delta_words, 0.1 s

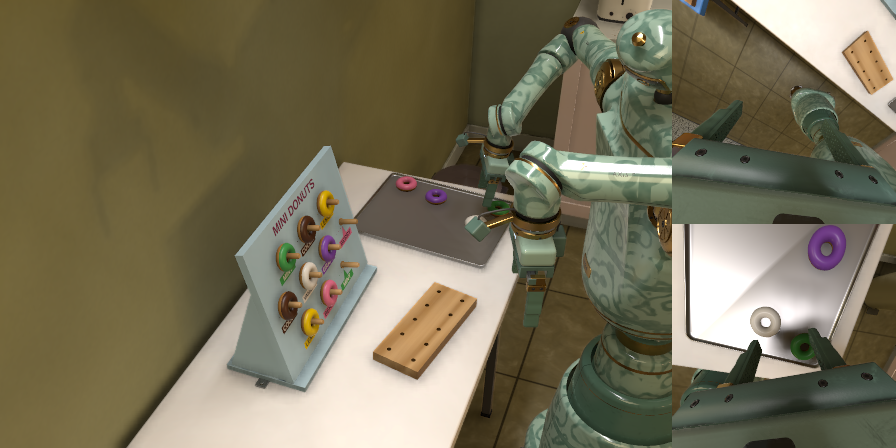R 324 1191 1715, -14 99 3, 0 -3 100, 66. L 252 844 954, 0 100 0, 3 0 100, 110. Base. Camera 1279, -2 60 80, 100 4 0

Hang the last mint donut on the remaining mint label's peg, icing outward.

R right 31 down 22 away 29 tipnear 1 ccw 2 tipright 6 L right 0 B500500500
